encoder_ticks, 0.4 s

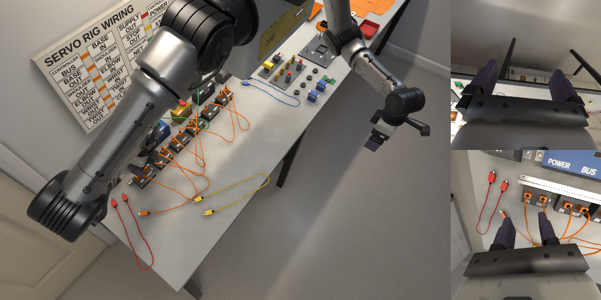R joints -8 66 -111 123 -17 -72 87, -152 -357 917, -15 -22 -96, -38 91 -15, 44. L joints 11 25 -32 104 27 -99 36, 403 198 944, 0 0 -100, 0 -100 0, 94. Torso joints 572. Base. Camera 339 -540 1760, -32 40 -86, 79 61 0
1955,2802,784,3444,1852,1234,3043,44,2168,2329,1680,3235,2352,920,2453,94,572,0,0,2048

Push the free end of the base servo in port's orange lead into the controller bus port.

2072,2844,798,3437,2141,1237,2791,44,2168,2329,1680,3235,2353,920,2453,94,572,0,0,2048
